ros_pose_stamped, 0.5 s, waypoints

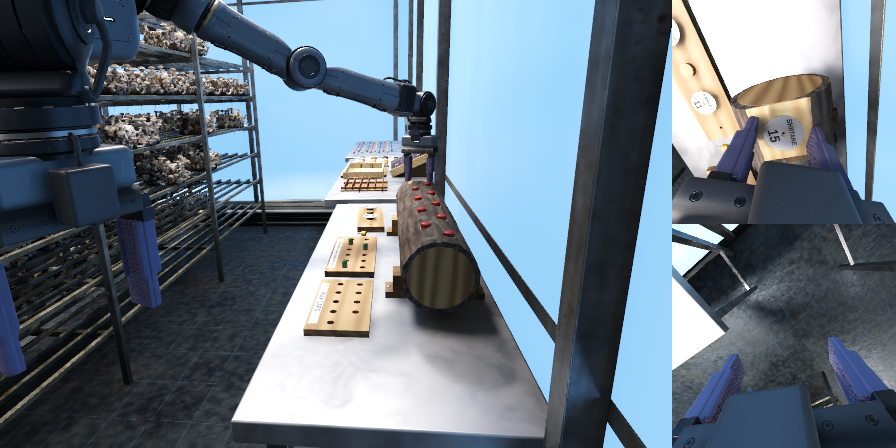R 546 -304 232, 0 0 -100, 0 -100 0, 94. L 428 758 150, 0 0 -100, 100 1 0, 55. Base. Camera 860 -460 381, -49 83 -28, 86 50 -4
right_pose: {position: {x: 0.5465, y: -0.3043, z: 0.2318}, orientation: {x: -1.000, y: 0.000, z: 0.000, w: 0.000}}
right_gripper: {position: 0.0940}
left_pose: {position: {x: 0.4278, y: 0.7579, z: 0.1501}, orientation: {x: 0.704, y: 0.711, z: -0.002, w: 0.001}}
left_gripper: {position: 0.0547}
base: {forward: 0.0000, left: 0.0000, turn_left: 0.000}

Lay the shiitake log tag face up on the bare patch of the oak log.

right_pose: {position: {x: 0.5464, y: -0.3041, z: 0.2317}, orientation: {x: -1.000, y: 0.000, z: 0.000, w: 0.000}}
left_pose: {position: {x: 0.4258, y: 0.7557, z: 0.1661}, orientation: {x: 0.713, y: 0.701, z: 0.003, w: -0.003}}
left_gripper: {position: 0.0301}
